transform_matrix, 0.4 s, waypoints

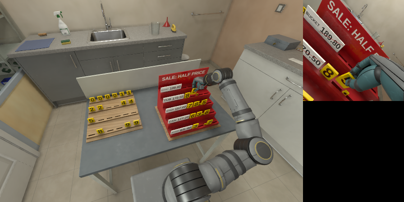R 491 -287 212, 9 0 -100, 100 0 9, 3, tips 13 32 104, 18 47 105, 4 47 105. Base. Head -17 46. Camera 17 135 698, 67 -20 -72, -28 -96 0
matrix: 0.001 0.996 0.093 0.491 1.000 -0.001 0.000 -0.287 0.000 0.093 -0.996 0.212; gripper: 0.003; thumb: 0.013 0.032 0.104; index: 0.018 0.047 0.105; middle: 0.004 0.047 0.105
base: 0.000 0.000 0.000
head: -0.288 0.799

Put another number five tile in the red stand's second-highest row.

matrix: -0.002 1.000 0.012 0.492 0.998 0.003 -0.070 -0.286 -0.070 0.012 -0.998 0.191; gripper: 0.000; thumb: 0.014 0.037 0.103; index: 0.017 0.043 0.104; middle: 0.004 0.046 0.105
head: -0.290 0.799
